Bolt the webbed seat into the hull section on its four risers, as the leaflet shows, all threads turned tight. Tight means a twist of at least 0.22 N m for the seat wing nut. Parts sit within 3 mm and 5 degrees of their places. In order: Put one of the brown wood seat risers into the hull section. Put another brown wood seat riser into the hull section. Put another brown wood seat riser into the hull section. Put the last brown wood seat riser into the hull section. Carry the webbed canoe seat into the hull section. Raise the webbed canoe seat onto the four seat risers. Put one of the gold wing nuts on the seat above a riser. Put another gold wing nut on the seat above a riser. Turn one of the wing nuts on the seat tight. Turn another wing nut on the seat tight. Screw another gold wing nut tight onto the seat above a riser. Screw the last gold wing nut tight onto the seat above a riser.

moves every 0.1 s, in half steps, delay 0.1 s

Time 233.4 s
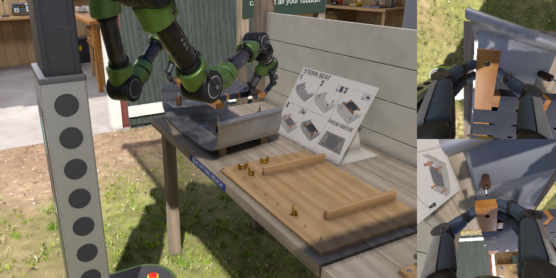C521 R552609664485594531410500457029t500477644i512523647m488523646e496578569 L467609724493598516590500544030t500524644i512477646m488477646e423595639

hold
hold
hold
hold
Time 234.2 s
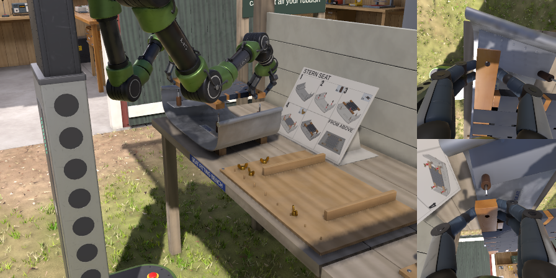C521 R552610663485594531410500457029t500477644i512523647m488523646e496578569 L467610724493598516590500544030t500524644i512477646m488477646e423596638

R502518480t500526489i500474489 L504518483
R500512486 L502512489500502500500
hold
hold
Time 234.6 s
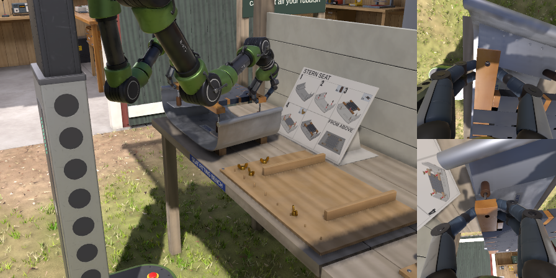C521 R553614660485594531410500457029t500477644i512523646m488523646e495580567 L468614722492598516590500543030t500524644i512477646m488477646e422596635

hold
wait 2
R500500496 L500498496
R501504497 L500504496
R501510497 L501508497
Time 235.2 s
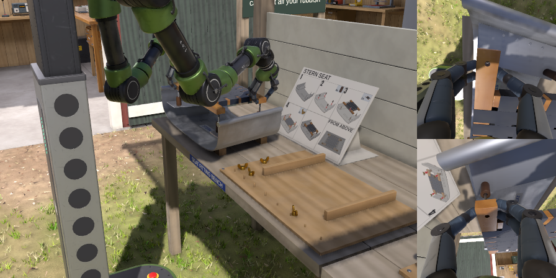C521 R553614660485594531410500457029t500477644i512523646m488523646e495580567 L468614722493598516590500543030t500524644i512477646m488477646e422596635

R501510497 L501510497
R501512497 L501510497
R500512496 L500510496
R500512496 L500510496
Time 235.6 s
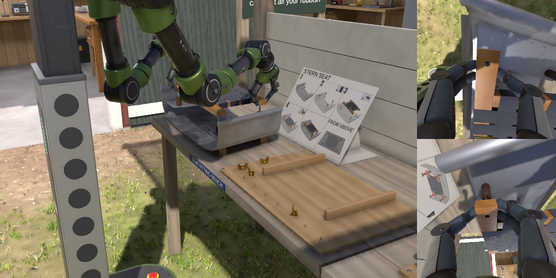C521 R553616661485594531410500457029t500477644i512523646m488523646e495580567 L468616722493598516590500543030t500524644i512477646m488477646e421596634

R500510496 L500510496
R498510497 L498512497
R498510497 L498512497
R498512497 L499512498m500524490
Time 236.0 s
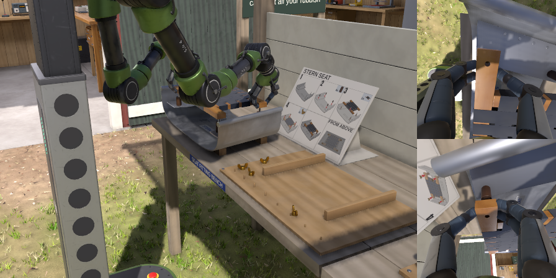C521 R553619660485594531410500457029t500477644i512523646m488523646e495580566 L468618722493598516590500543030t500524644i512477646m488477646e421596633

R499512498 L499510498
R501512497 L499510498
R501510497 L500510496
R500510496 L500510496
